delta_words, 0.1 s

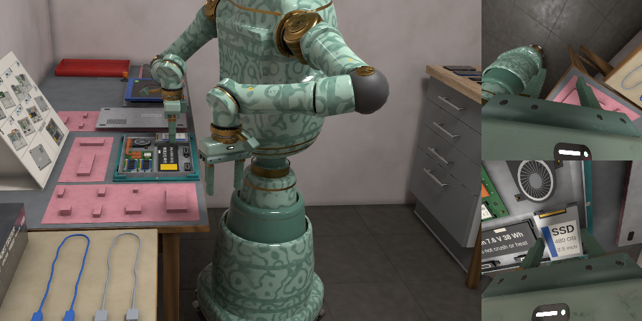R -186 612 1585, 1 100 1, -14 -1 99, 69. L -12 551 1111, 0 100 1, -88 0 -47, 60. Base. Camera 1446, 2 40 92, 100 -5 0

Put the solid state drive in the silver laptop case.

R down 7 away 1 tipaway 0 close 3 L right 0 B500500500
